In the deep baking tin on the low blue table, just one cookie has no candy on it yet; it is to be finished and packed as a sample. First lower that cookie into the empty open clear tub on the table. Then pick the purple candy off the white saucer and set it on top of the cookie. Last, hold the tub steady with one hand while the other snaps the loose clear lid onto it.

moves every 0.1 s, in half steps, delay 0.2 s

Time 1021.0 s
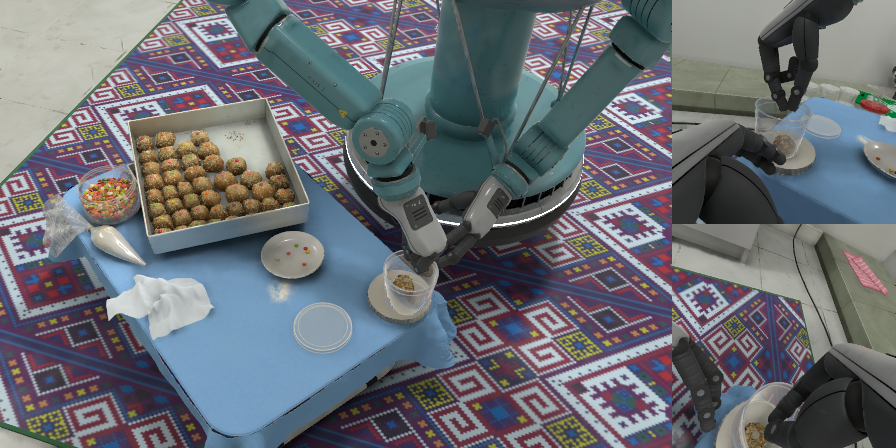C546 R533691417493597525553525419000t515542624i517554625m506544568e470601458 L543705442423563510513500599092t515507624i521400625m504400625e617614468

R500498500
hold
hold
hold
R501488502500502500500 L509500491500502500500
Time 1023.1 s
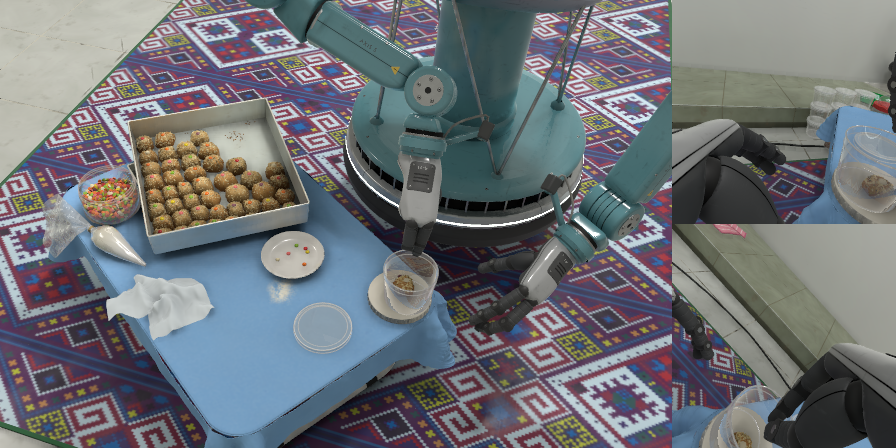C546 R534686418498600497473496404000t515542624i517553625m506544568e484613482 L561705410426565518524501597092t515507624i521400625m504400625e628612444

R502500503491524501500
R501500502494514502500
hold
hold
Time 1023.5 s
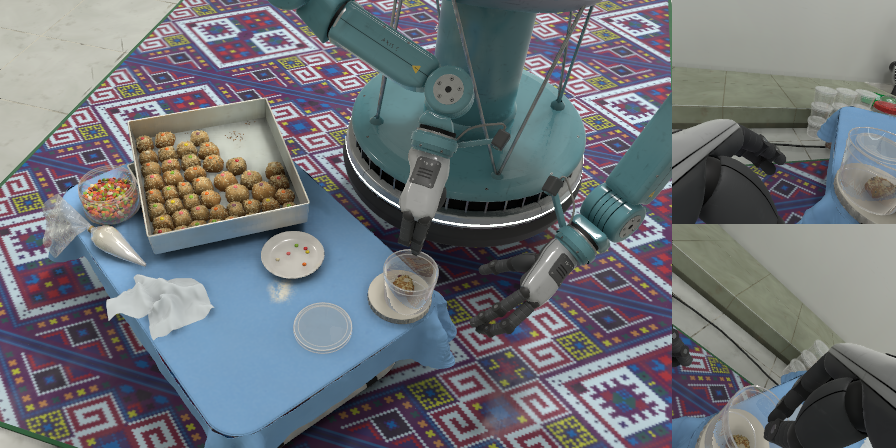C546 R534686419496599491456490411000t515542624i517553625m506544568e490614484 L561705410426565518524501597092t515507624i521400625m504400625e628612444

hold
Ri500498500
Rt500497501i499506502m500499504
Rt500483503i500520504m499502524
Rt498462503i499540501m498521547
Rt501458501i503544497m498555551
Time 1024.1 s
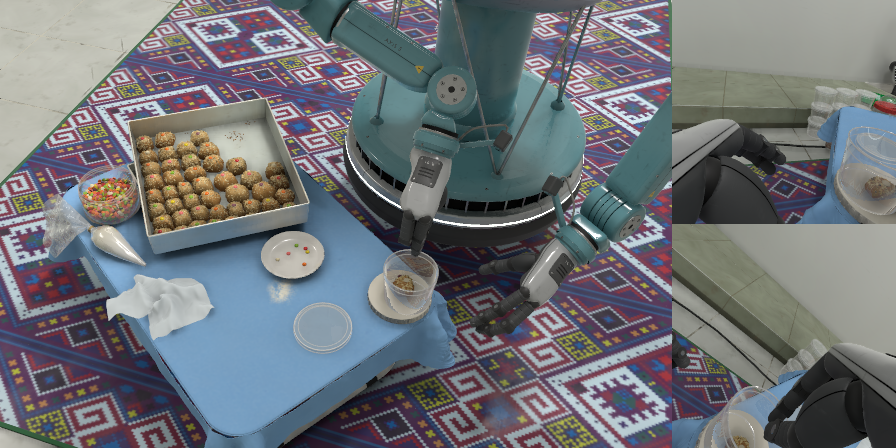C546 R534686418495599491456490411000t515538625i516560628m506542574e491614484 L561705410426565518524501597092t515507624i521400625m504400625e628612444

Rt501462497i505531496m499554534
Rt501476495i504515497m500539512
Ri503509497m500517500
Rt500494498m500511499
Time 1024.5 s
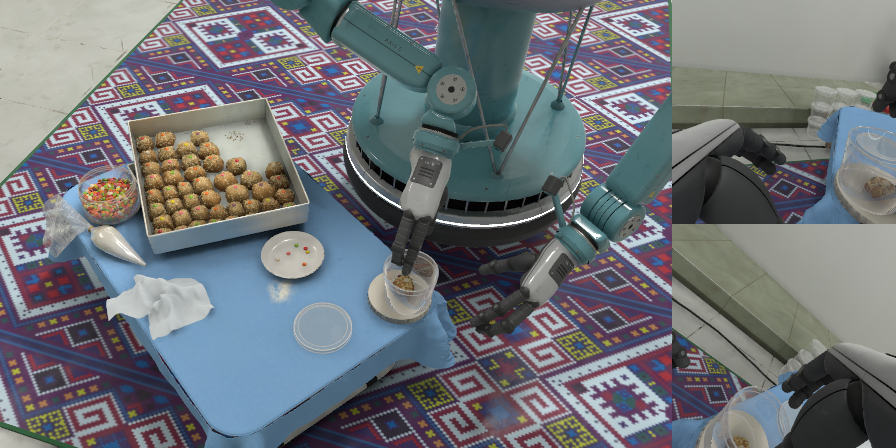C546 R534686418495599491456490411090t515493625i520601626m504595626e491614484 L561705410426565518524501597092t515507624i521400625m504400625e628612444

hold
Ri500503499
hold
hold
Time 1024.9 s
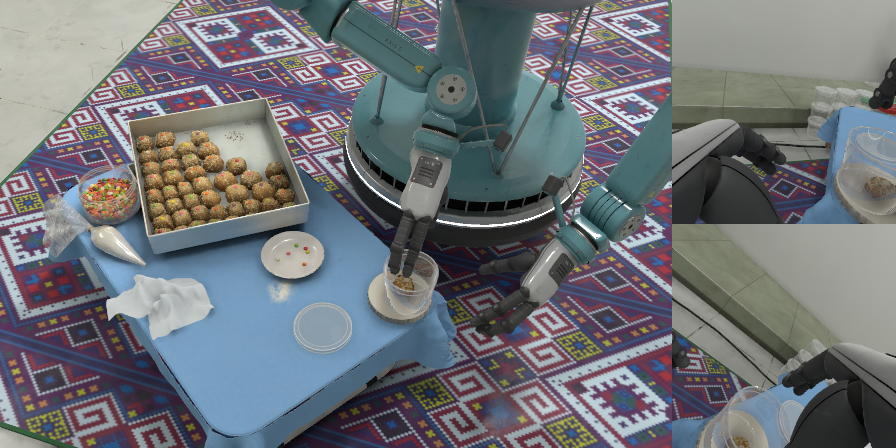C546 R534686418495599491456490411096t515487623i521602625m504606625e491614484 L561705410426565518524501597092t515507624i521400625m504400625e628612444

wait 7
Rt500509502i500497501m500495501
Rt500515502i500491501m500490501
Rt500517501i500488500m500487500
Rt500513500i500490500m500488500
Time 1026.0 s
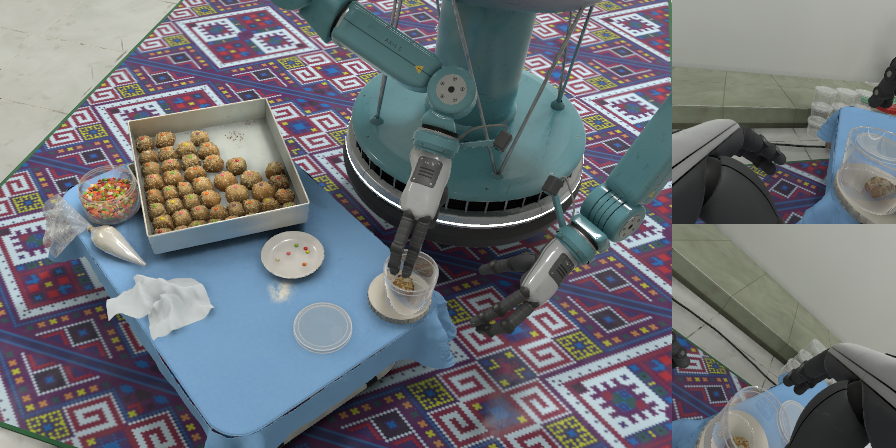C546 R534686418495599491456490411096t515491624i521603625m504604625e491614484 L561705410426565518524501597092t515507624i521400625m504400625e628612444

Rt500511500i500491499m500489500
R500502500t500512500i500489500m500488500
R500504500t500508500i500489500m500488500
R500506500t500505500i500495500m500494500
